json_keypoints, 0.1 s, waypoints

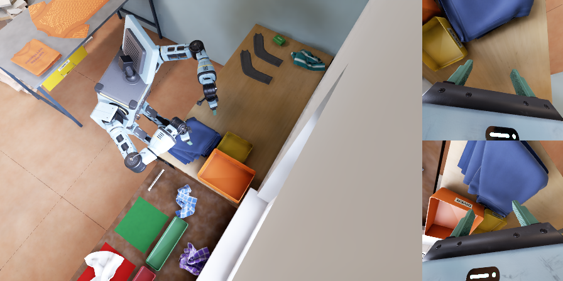R 488 -148 223, 16 12 -98, -59 81 1, 83. L 556 105 213, 8 -2 -100, -63 77 -7, 83. Base. Camera 893 -707 1725, -16 36 -92, 94 34 -3
{"right": {"points": [468.9, -163.4, 340.9, 517.8, -190.3, 222.8, 457.2, -106.5, 223.8]}, "left": {"points": [546.3, 107.6, 332.7, 523.8, 144.7, 209.5, 589.0, 64.8, 216.9]}, "base": [0.0, 0.0, 0.000]}

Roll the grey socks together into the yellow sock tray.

{"right": {"points": [457.4, -161.9, 350.1, 502.1, -193.5, 231.4, 448.6, -104.7, 232.9]}, "left": {"points": [538.1, 118.8, 340.4, 518.9, 159.4, 217.6, 577.9, 74.3, 224.2]}, "base": [0.0, 0.2, 0.000]}
